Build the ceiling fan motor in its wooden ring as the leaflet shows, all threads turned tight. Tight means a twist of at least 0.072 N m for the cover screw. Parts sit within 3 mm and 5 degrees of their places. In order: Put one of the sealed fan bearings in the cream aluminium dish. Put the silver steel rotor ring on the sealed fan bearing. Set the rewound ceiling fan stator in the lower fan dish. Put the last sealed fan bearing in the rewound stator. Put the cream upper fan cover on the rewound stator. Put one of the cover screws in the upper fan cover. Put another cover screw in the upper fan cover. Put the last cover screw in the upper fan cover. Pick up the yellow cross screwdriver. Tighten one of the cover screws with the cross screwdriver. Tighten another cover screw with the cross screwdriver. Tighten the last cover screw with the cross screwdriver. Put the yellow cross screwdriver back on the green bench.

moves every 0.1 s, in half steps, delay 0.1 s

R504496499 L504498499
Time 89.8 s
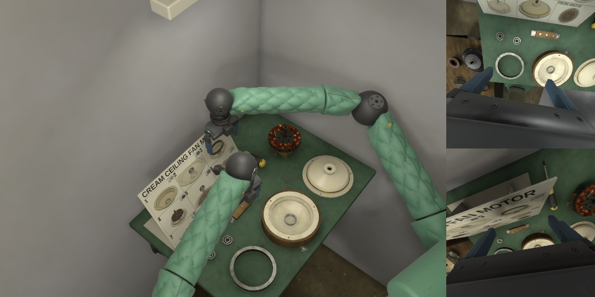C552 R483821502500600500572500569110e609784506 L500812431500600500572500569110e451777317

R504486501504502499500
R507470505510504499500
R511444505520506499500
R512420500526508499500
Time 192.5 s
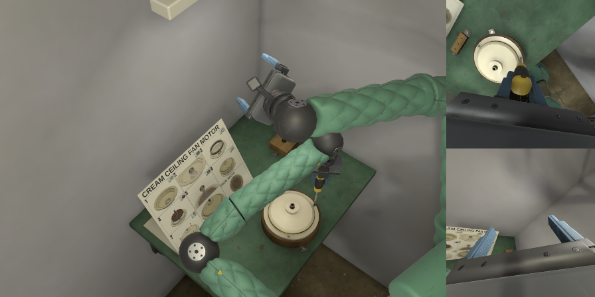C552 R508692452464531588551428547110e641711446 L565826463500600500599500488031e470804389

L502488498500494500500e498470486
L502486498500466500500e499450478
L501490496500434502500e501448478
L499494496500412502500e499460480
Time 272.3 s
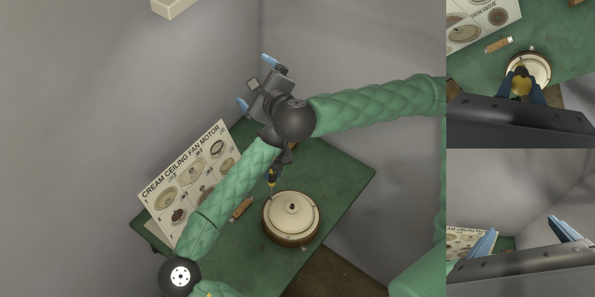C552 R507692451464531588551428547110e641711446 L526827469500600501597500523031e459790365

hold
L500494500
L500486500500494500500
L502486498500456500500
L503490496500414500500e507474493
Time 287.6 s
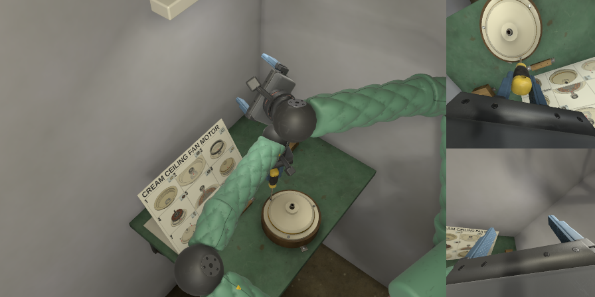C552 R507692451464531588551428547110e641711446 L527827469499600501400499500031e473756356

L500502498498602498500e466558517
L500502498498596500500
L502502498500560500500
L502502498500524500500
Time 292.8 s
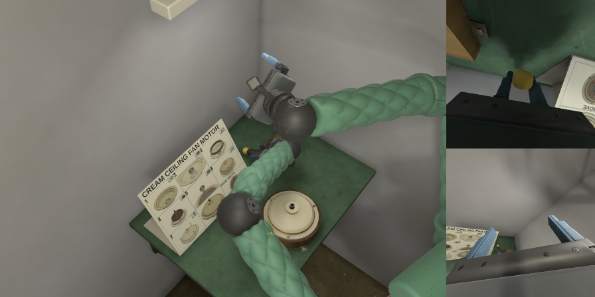C552 R508692452464531588551428547110e641711446 L514871524446572542439500421032e499768400

L505530493
L503522496
L501514496
hold
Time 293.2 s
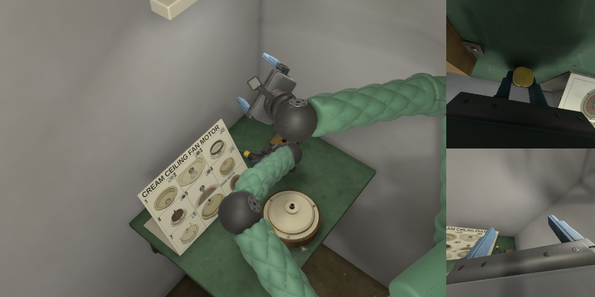C552 R508692452464531588551428547110e641711446 L515877523445572542439500421032e500770402

hold
hold
L500500498496500497521
hold
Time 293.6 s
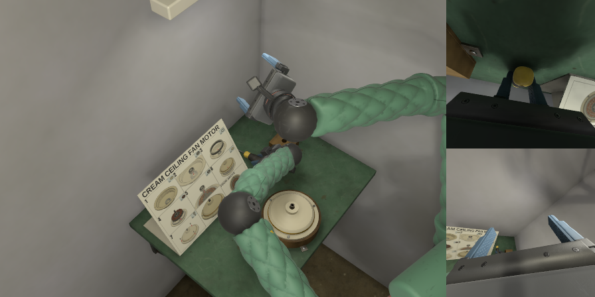C552 R508692452464531588551428547110e641711446 L515877523446573542439500421031e500770402

L502500498497500496500
hold
hold
hold
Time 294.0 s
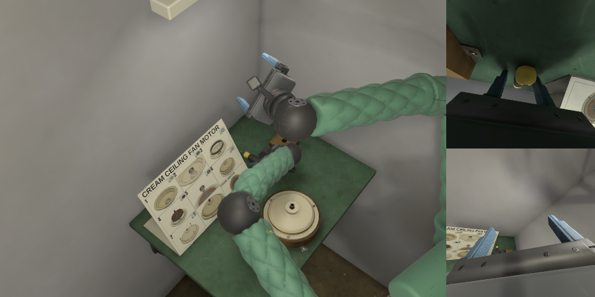C552 R508692452464531588551428547110e641711446 L515878523447574541439500421052e499771402

L503490494
L509478491
L514460486
L520442481
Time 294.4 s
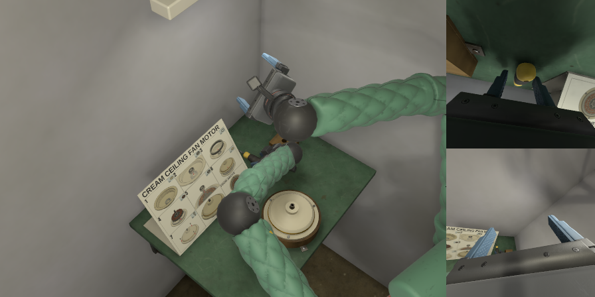C552 R508692452464531588551428547110e641711446 L516874522447574541439500421052e499768400

L522430481e508468483
L520424483e510466481
L516424486e506472481
L512424486e502476482
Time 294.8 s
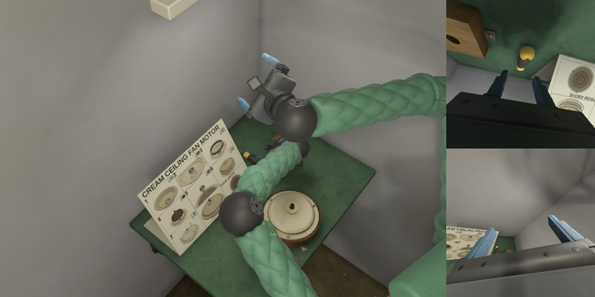C552 R508692452464531588552428547110e641711446 L521859518447574541439500421052e501759394

L511420490e503474479
L507424491e502480484
L505430493e502484486
L503450494
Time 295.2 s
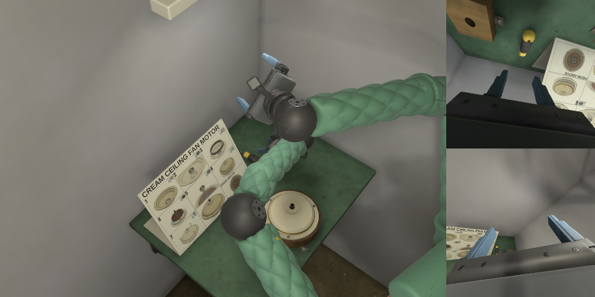C552 R508692452464531588551428547110e641711446 L522843517447574541439500421052e503752389

L501470496
L500484498
hold
hold
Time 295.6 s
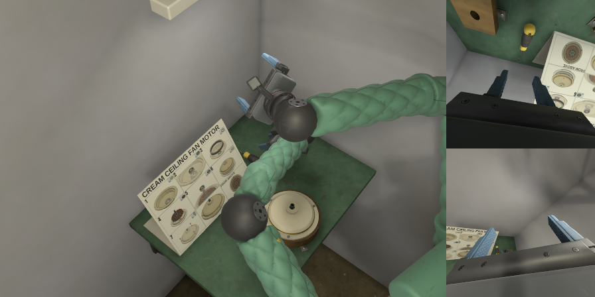C552 R508692452464531588551428547110e641711446 L522839517447574541439500421052e503750387

hold
hold
L501496496
L501494494
hold
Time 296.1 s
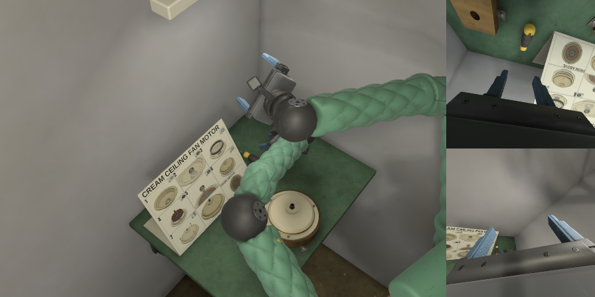C552 R508692452464531588551428547110e641711446 L523839516447574541439500421052e503750387

L499496494
L499498496
hold
hold
